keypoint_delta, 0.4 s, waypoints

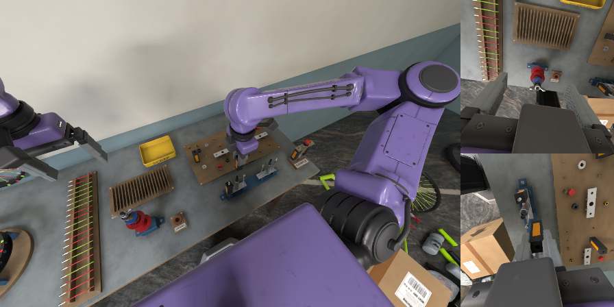R 31 427 283, -1 100 0, -47 0 88, 20. L -357 307 186, 0 100 0, 89 0 45, 94. Base. Head -27 55. Camera 620, 0 82 58, 100 0 0

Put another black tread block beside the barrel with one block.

R519507482497500507506501490 L500500500 B500500500
